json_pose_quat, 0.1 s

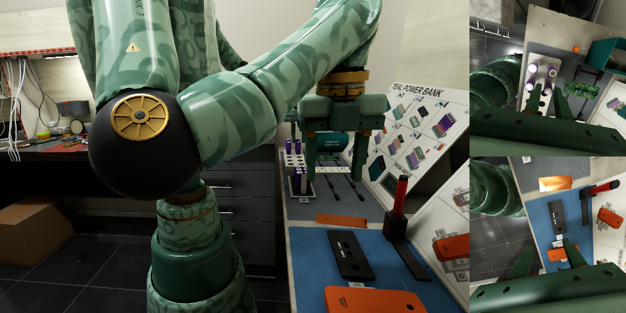R 315 -289 176, 0 0 -100, 99 -13 0, 57. L 389 254 74, 0 0 -100, 99 -12 1, 25. Base. Camera 173 -648 338, -3 94 -33, 100 1 -6
{"right": {"position": [0.315, -0.289, 0.176], "rotation": [0.002, 0.753, 0.659, 0.002], "gripper": 0.057}, "left": {"position": [0.389, 0.254, 0.074], "rotation": [0.003, 0.749, 0.662, 0.001], "gripper": 0.025}, "base": [0.000, 0.000, 0.000]}

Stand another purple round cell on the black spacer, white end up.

{"left": {"position": [0.390, 0.254, 0.069], "rotation": [0.003, 0.749, 0.662, 0.002]}}
